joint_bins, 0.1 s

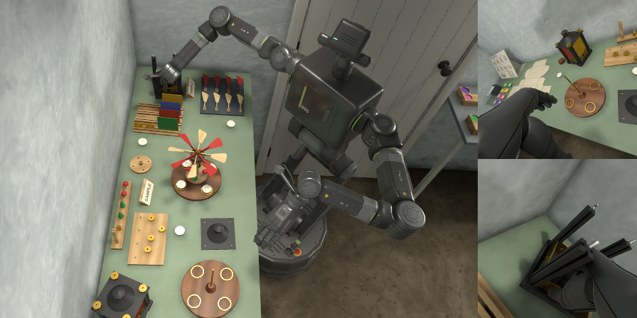R joints 37 88 -72 84 57 -74 129, 244 -689 51, 0 1 -100, -47 -88 -1, 2, tips 15 38 125, 22 54 126, 4 55 125, -12 55 122, -28 51 109. L joints 86 53 -78 116 59 -81 62, 484 203 286, 0 0 -100, -100 0 0, 96, tips 15 12 123, 21 -106 124, 4 -106 125, -13 -107 122, -28 -104 102. Torso joints 363. Base. Camera 1057 492 1521, -45 -37 -81, -73 67 10

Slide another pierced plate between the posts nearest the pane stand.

128 128 128 128 128 128 128 19 128 126 128 128 130 128 128 130 128 128 130 128 128 131 128 128 128 128 128 128 128 128 255 128 128 128 128 128 128 128 128 128 128 128 128 128 128 128 128 128 128 128
